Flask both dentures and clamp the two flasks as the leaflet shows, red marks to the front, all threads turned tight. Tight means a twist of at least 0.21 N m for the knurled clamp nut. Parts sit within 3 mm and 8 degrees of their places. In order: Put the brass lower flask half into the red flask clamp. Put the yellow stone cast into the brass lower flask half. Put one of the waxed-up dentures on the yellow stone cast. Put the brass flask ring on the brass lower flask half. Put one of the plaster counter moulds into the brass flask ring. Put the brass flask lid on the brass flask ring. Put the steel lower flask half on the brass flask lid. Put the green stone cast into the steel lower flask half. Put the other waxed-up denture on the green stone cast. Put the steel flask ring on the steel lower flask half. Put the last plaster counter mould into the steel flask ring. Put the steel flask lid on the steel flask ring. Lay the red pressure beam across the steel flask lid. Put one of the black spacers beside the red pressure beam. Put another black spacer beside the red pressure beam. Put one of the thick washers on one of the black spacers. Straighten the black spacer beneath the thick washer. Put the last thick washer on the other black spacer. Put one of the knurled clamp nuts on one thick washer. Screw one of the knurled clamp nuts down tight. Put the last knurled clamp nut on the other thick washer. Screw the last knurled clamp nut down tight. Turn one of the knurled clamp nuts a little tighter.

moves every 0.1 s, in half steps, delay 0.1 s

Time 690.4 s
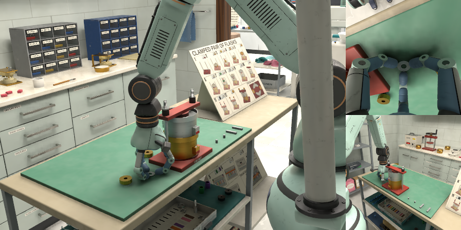C519 R484625481500600500400500492023t500480632i517510632m484509632e526487472

Rt500504500i496497500m504498500
Rt500501500i501500500m499500500
Rt500501499i497498498m503498498
Rt500502498i495497497m505497497
Rm505497497
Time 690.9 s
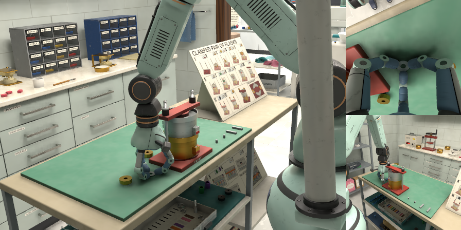C519 R484625481499600500400499492020t500481632i515509632m485508632e526487472

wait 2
R500480500
R500454500
R500424500
R500404500
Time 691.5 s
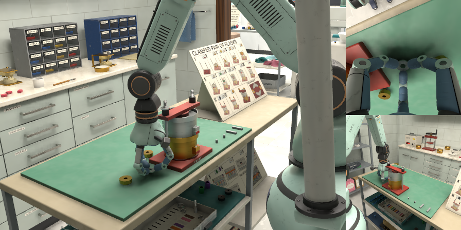C519 R483618481499600500400499492020t500481632i515509633m485508632e533482470

R500390500
R500388500
R500386500
R502386501
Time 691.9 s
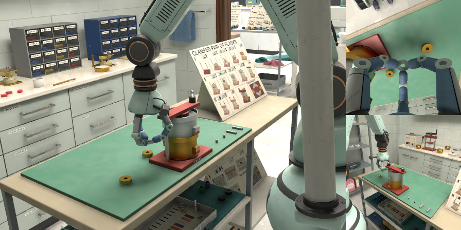C519 R483595481499600500400499492020t500481632i515509633m485508632e548472466

R506386506499500497500
R513392517
R532416543
R550444568
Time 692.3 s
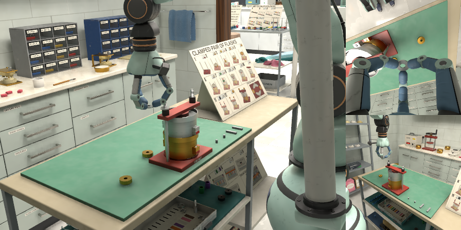C519 R486571484499600500400499492020t500481632i515509633m485508632e562468463

R564476584
R568500590
R570512592
R570516592503502499500
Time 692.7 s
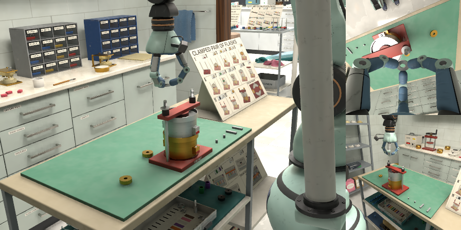C519 R500567501500600499400499492020t500481632i515509633m485508632e568466463

R569516588
R561516579i496497497m504499498
R540524554
R520532528
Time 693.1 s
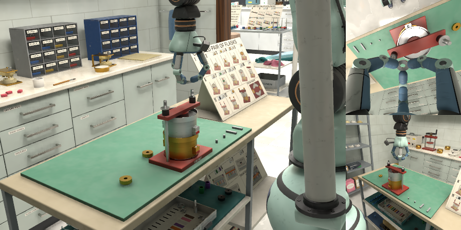C519 R513570519499600499400499493020t500481632i515509633m485508632e568467466

R507524509
hold
hold
hold
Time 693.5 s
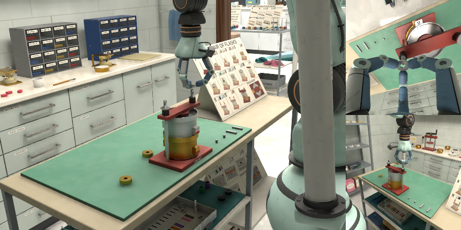C519 R515574521500600500400500493020t500481632i515509633m486508632e567467467

hold
R499504502
R497506501
R498508499
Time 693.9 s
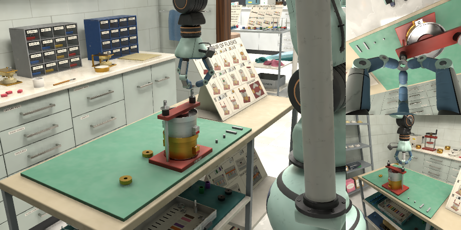C519 R514574521500600500400500493020t500481632i515509633m486508632e567467468

R500510500
R500512500
R500512500
R500510500
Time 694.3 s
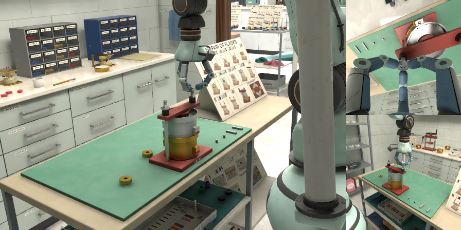C519 R514577521500600500400500493020t500481632i515509633m486508632e566467468

R500510500
R500510500
R500510500
R500512500
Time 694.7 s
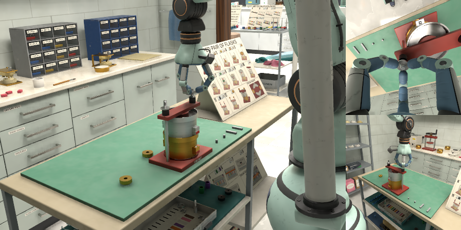C519 R514579521500600500400500493020t500481632i515509633m486508632e565468469

R500512500
R500510500
R500510500
hold
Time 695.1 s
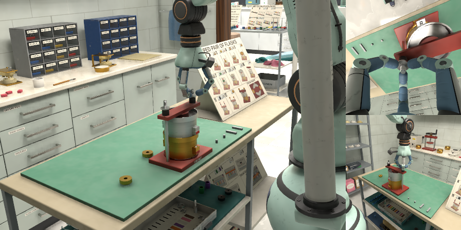C519 R514581521500600500400500493020t500481632i515509633m486508632e564468470

hold
hold
Rt500502499m503499499
Rt500501500i499499499m501500500
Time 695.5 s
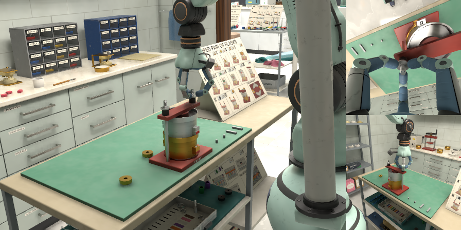C519 R514581521500600500400500493020t500481632i515509633m486508632e564468470

Rt500499500i501501500m499501500
Rt500496500i503502500m497502500
Rt500494500i505503500m495503500
Ri506503500m494503500
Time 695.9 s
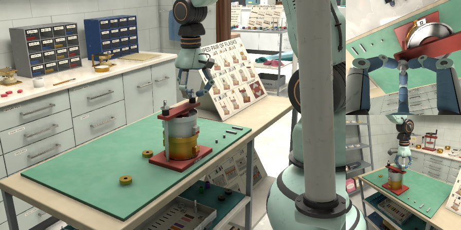C519 R514581521500600500400500493026t500478632i518510633m483510632e564468470

hold
Rm497502500
hold
hold
R500498500
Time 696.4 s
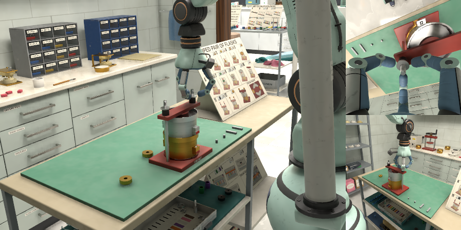C519 R514581521500600500400500493034t500475632i522512633m479513632e564468470

R500480500
R500460500
R500454500
R500458500
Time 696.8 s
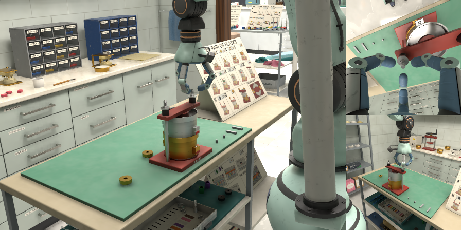C519 R514575521500600500400500493034t500475632i522512633m479513632e567467468

R500476500
R500492500
hold
hold
Rt500500501
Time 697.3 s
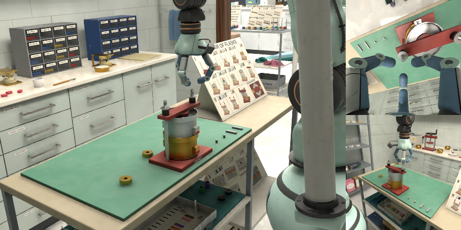C519 R514572521500600500400500493034t500475632i522512633m479513632e568467467

Rt500493506i506503506m494503506
Rt500479513i521512514m479512514
Rt500457515i533520515m466519515
Rt500453508i538523508m461522508
Rt500467501m473516502
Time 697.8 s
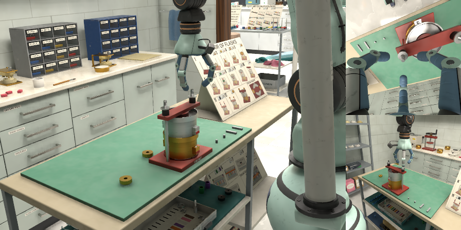C519 R514572521500600500400500493093t500444649i546527648m454527648e568467467

Rt500483497i518510498m482511498
hold
hold
Rt500499500
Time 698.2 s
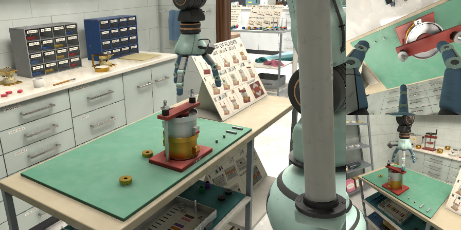C519 R514572521500600500400500493142t500419646i570541647m430541647e568467467

Rt500501500i499500500m500499500
R496490494500494500500t500514500i490494500m510494500
R489474488500488500500t500513500
R469472466500468500500t500511499i491495499m509495499
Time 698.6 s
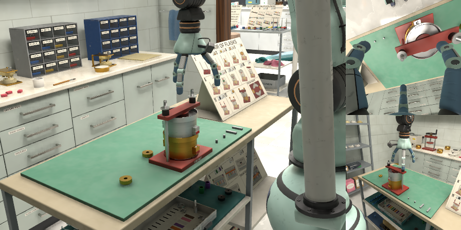C519 R513569520500600500401500488128t500429647i562536647m437536647e568466466

R445482440500442500500t500506500i491495499m509495499
R431500425501424498500t500505500i490495500m509495500
R427514419500418500500t500505500i490494500m510494500
R427528419497416501500t500505500i489494500m511494500
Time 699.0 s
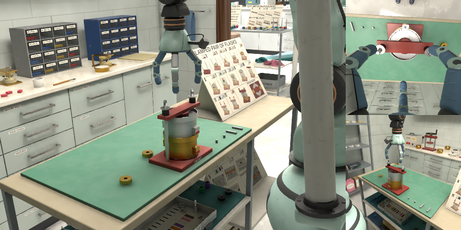C519 R500568505501600501420501441107t500436647i552530647m448530647e566467464

R428542422497414501500t500507500i490494500m510494500
R428552422499414502500t500508500i490494500m510494500
R431560425499418502500t500508500i490494500m510494500
R433564426499418502500t500508500i490494500m510494500
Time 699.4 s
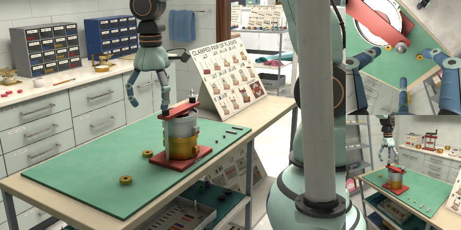C519 R485578488501600501470501405082t500445647i540523647m460523647e555470466

R434568428499418502500t500508500i490494500m510494500
R440574435497426501500t500510500i490494500m510494500
R448586444497436501500t500512500i496497500m505498500
R459596458499452502500t500512500i496497500m505498500
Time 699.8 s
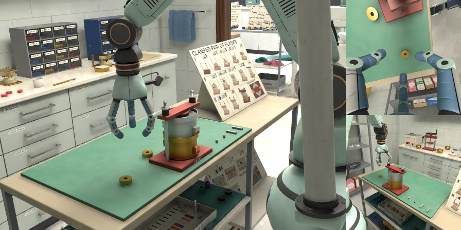C519 R472595474501600500525500403058t500457647i529517647m470517647e538477465

R475600474499470502500t500512500i497498500m503498500
R488588485499484502500t500501499i496498499m504497499
R495564496t500504499i491495498m509495498
R500536500t500502500i498499500m502499500
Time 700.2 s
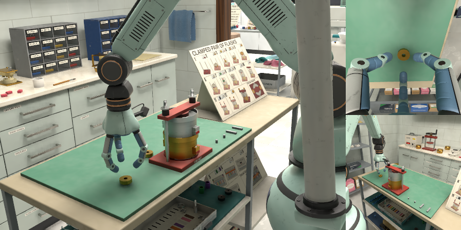C519 R468612470500600500539500408046t500465646i525514646m475514646e526486465

Rt500507500i496498499m504498499
Rt500503501i504502501m496502501
R500500500
Ri504502501
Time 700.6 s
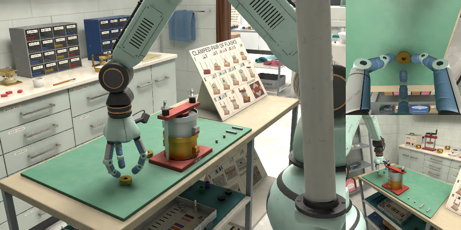C519 R468614470500600500539500408042t500470647i525514646m475514646e525486465

R500510500
R500524500
R499530502
R499530502
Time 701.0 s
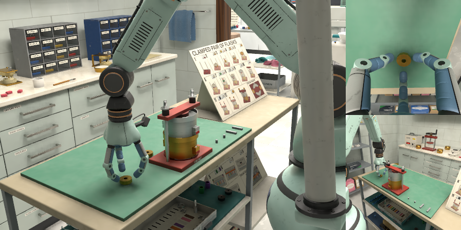C519 R468618470500600500539500408044t500470647i526515647m474515646e523488465

R502522501
hold
hold
Rt500502500i499500500m501500500
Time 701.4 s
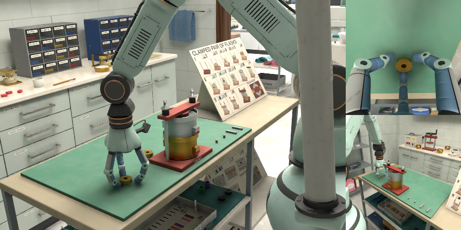C519 R468621470500600500539500408044t500470647i526515647m474515646e522490466

Rt500513500i490494500m510494500
hold
Rt500506500i490495500m510494500
Rt500502499i498499499m502499499
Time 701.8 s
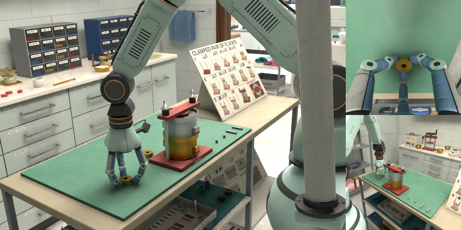C519 R468621470500600500539500408030t500479648i520511648m479512648e522490466

Rt500507497i493497496m507496496
Rt500511495i489494494m512493493
Rt500513494i486492493m515491492
hold
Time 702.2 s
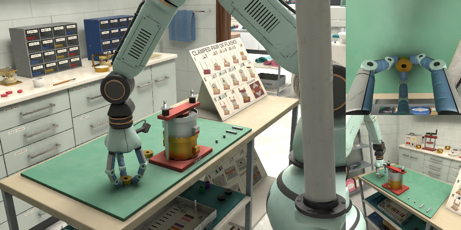C519 R468621470500600500539500408028t500480647i520511647m480512647e522490466

R500488500
R500468500i486492493
R505442504500496500500
R513420511500492500500
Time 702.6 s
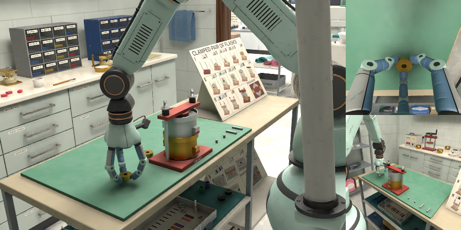C519 R469614471500600500540500408028t500480646i519511646m480512646e526486465

R524408521500486500500
R534404531500482500500
R541406535501478498500
R542406536501476498500
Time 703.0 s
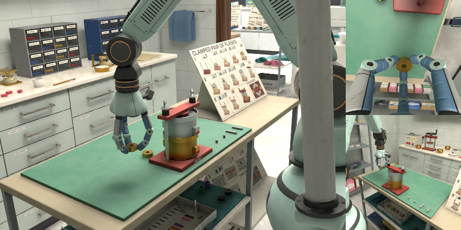C519 R475594477499600500551501414028t500480646i519511646m480512646e541476465

R541406535501478498500
R541408535501478498500
R546410539499476497500
R551414543499476497500
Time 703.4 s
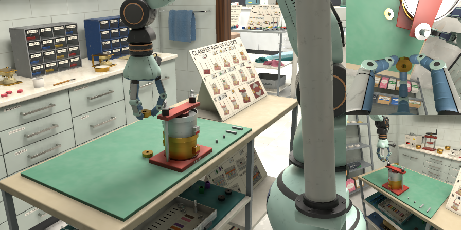C519 R485574484500600500565500424028t500480646i519511646m480512646e558469464

R554436546501476498500
R552468546500480500500
R539500535500486500500
R517524517
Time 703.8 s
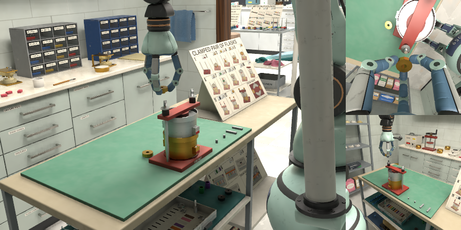C519 R495566493499600499576500435028t500480646i519511646m480512646e567466462

R502526505
hold
R500502500
hold
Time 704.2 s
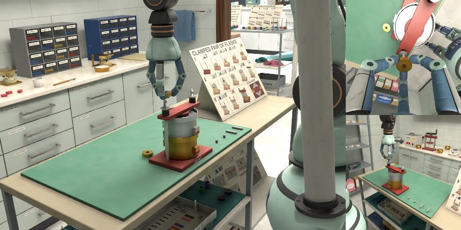C519 R496570494500600500576500435028t500480646i519511646m480512646e566467463

hold
R498500499501496498500
R497502501501492498500
R496504501500490500500
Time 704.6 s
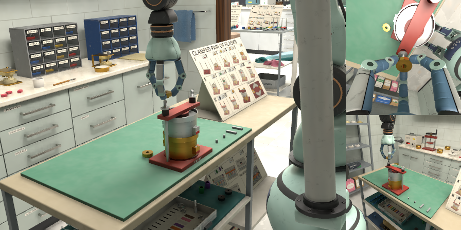C519 R495570494501600500578500437028t500480646i519511646m480512646e565467463

R497504501499488502500
R498504499500490500500
R500506500
R500510500
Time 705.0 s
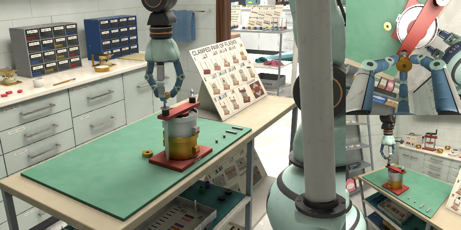C519 R495571494500600500582500442028t500480646i519511646m480512646e565467464

R500510500
R500510500
R500510500
R500510500
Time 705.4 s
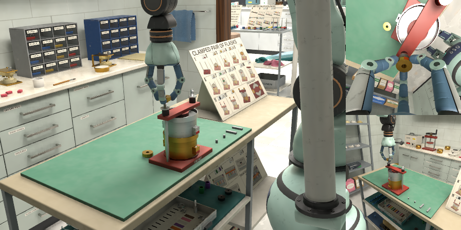C519 R495573494500600500582500442028t500480646i519511646m480512646e564467464

R500510500
R500512500
R500510500
R500506500
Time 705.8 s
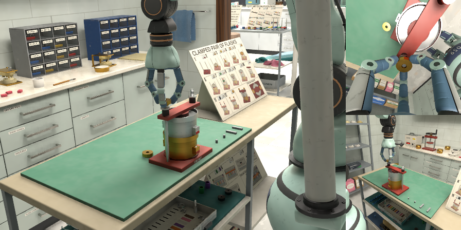C519 R495576494500600500582500442028t500480646i520511646m480512646e562468465

hold
R498504499
hold
R500500500
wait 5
R498500499500516500500t500512495i483490492m516489492
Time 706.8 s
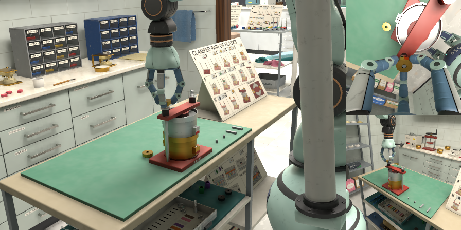C519 R495576494500600500582500442028t500480646i520511646m481512646e563468465

R498500499499536502500t500514494i481489490m518488490
R500500500499570502500t500515494m518487490
R500500500500602500500i479489489m518487490
R498500499500616500500t500515493
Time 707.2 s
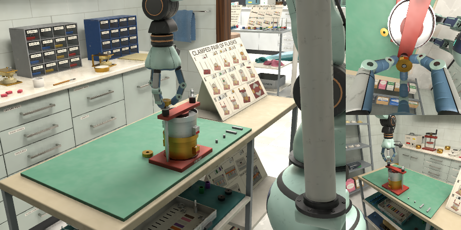C519 R495576494500600500544500410027t500480647i520511646m481512646e563467464

R498500499500616500500
R498500499500616500500
R496502499500618500500
R496502499500618500500
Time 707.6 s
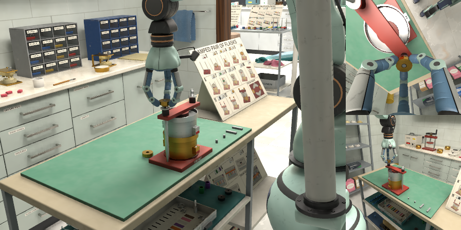C519 R495576494500600501459501409027t500480647i521510646m482512646e563467464

R496500499499618502500i478491489m516487490
R496500499499618502500
R496500501499620502500
R496502501497618501500
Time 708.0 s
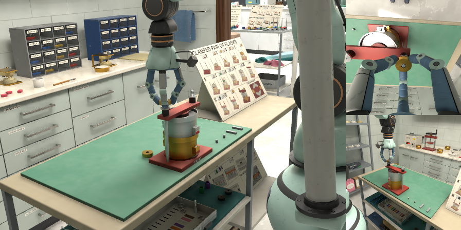C519 R495576494500600500404500474027t500479647i520510646m481510646e563467464

R496502501499618502500i480492490m517489491
R496500501500618500500
R496500501500618500500
R495502502499618502500
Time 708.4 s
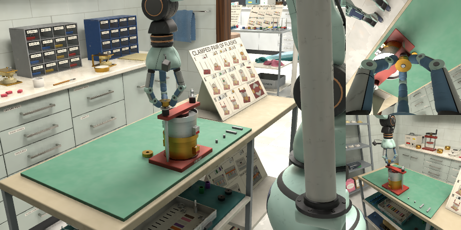C519 R495576494501600500418501558027t500479647i519510646m480510646e562468464

R497500503499618502500
R497500501499618502500
R497502501500618500500
R497500501500618500500
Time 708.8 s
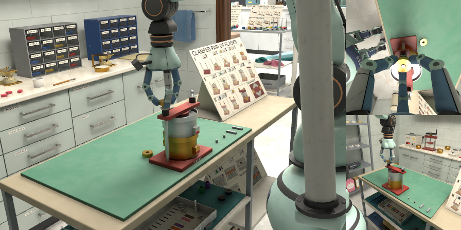C519 R495576494500600499493501600027t500479647i518510646m480510646e562468465

R497500501502616501500i482490491m519490490
R499502502502618501500
R499500502499618502500
R497500501499618502500
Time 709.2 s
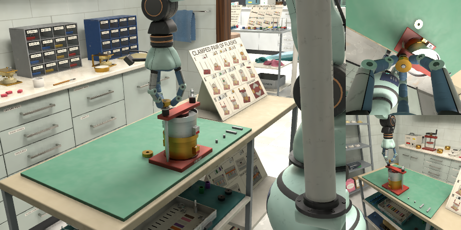C519 R495576494500600500572500569027t500479647i519510646m480511647e563467464

R497502501500618500500
R499502502500618500500
R499500502500610500500
R500500500500568500500
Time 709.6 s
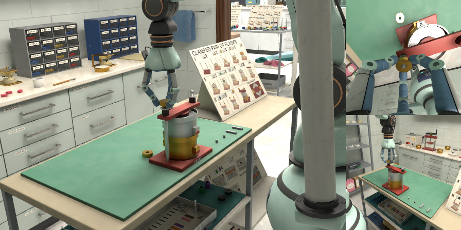C519 R495576494500600500599500490027t500480646i519511646m480511647e563467464

R498502499500524500500
R498500499500504500500
hold
R500502500t500512495i485492493m514490493
R500502500500498500500t500504499i495497498m505497498
